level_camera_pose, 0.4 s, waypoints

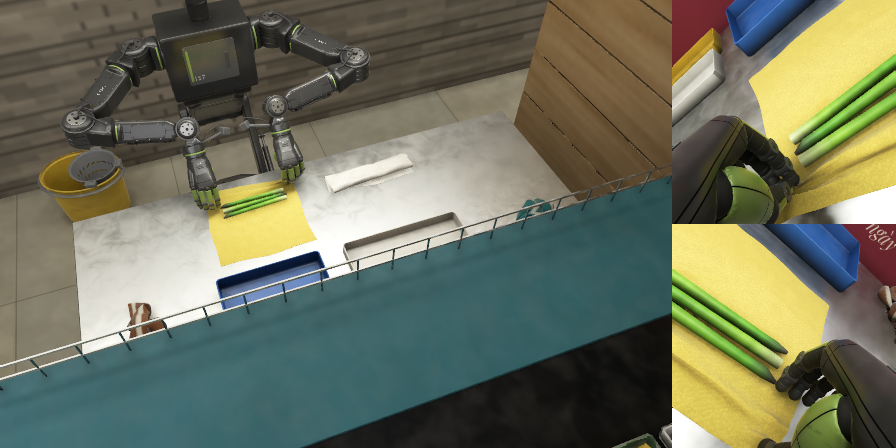R -402 1283 1175, 0 100 1, 34 1 -94, 45, tips 14 17 124, 21 77 126, 4 77 125, -13 78 122, -28 80 109. L -185 1276 1245, 0 100 0, -34 0 94, 0, tips 14 -51 120, 21 -55 125, 4 -54 124, -12 -52 122, -27 -54 109. Base. Camera 2164, -2 77 64, 100 2 0
R400821544500600501534501406045t500500500i500500500m500500500r500500500l500500500 L454819561500600500466500594000t500500500i500500500m500500500r500500500l500500500 B500500500

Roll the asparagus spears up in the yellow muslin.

R399822544500600501534501406046l501500500 Lt504486493i499512495m501504498
